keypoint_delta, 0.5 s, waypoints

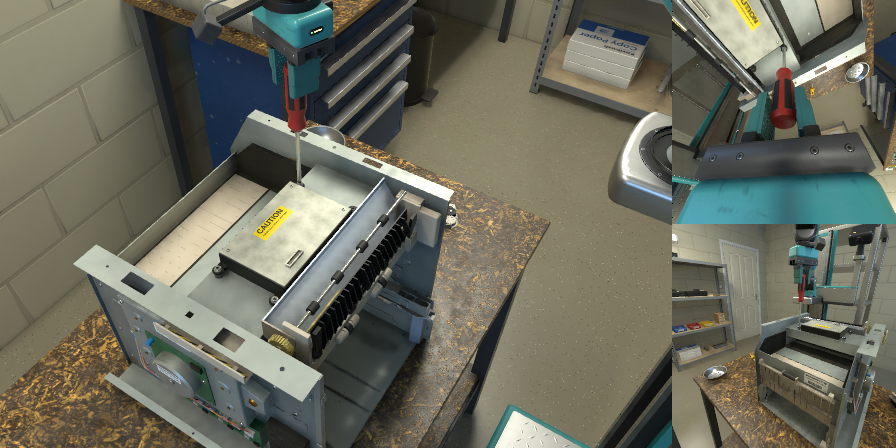R -50 445 657, 0 100 0, -60 0 80, 27. Camera 941, 0 73 68, 100 0 0

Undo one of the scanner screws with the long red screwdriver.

R498503501508500546492500455
